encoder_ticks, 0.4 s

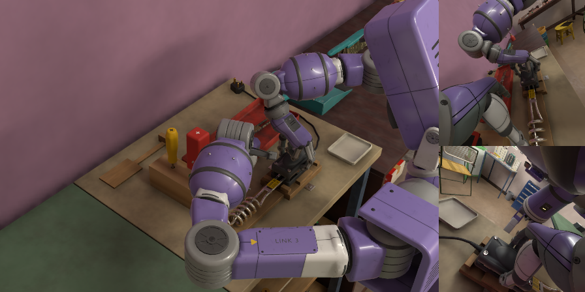R joints 124 22 -100 76 124 -106 -128, 467 -92 918, 1 0 -100, -100 -5 -1, 54, tips 15 9 124, 24 79 125, 7 79 125, -10 44 55. L joints 119 54 -82 116 92 -59 0, 481 87 975, 1 0 -100, -47 88 -1, 66, tips 15 8 124, 16 -102 125, 6 -43 74, -10 -40 66. Torso joints 374. Base. Camera -154 909 1926, 51 -57 -64, -74 -68 2
3458,2301,913,2914,3455,844,596,54,15,9,124,24,79,125,7,79,125,-10,44,55,3404,2657,1115,3364,3095,1374,2051,66,15,8,124,16,-102,125,6,-43,74,-10,-40,66,374,0,0,2048

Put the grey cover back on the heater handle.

3455,2294,914,2906,3453,843,596,40,17,32,121,23,67,123,6,66,122,-10,44,55,3404,2657,1115,3364,3095,1374,2051,66,15,8,124,16,-102,125,6,-44,74,-10,-40,66,374,0,0,2048
